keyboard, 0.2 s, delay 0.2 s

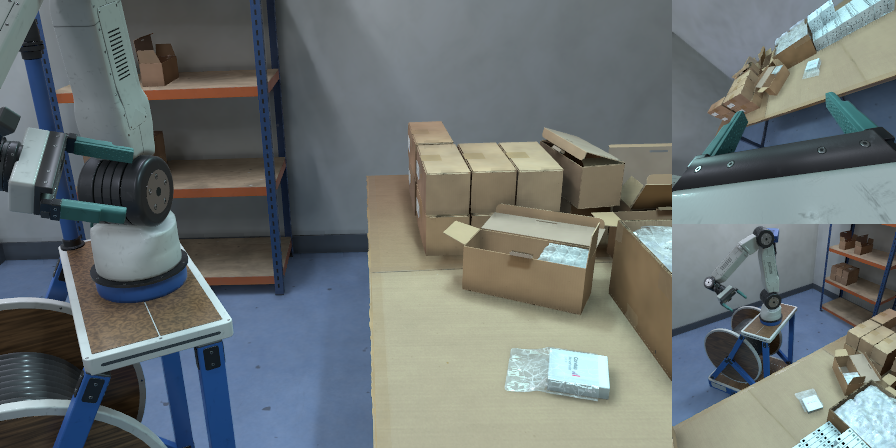R -290 251 790, 92 29 25, 13 37 -92, 110. Camera 608, -2 38 93, 100 4 0

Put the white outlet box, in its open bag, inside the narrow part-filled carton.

> d19 f7 w1 k1 j1
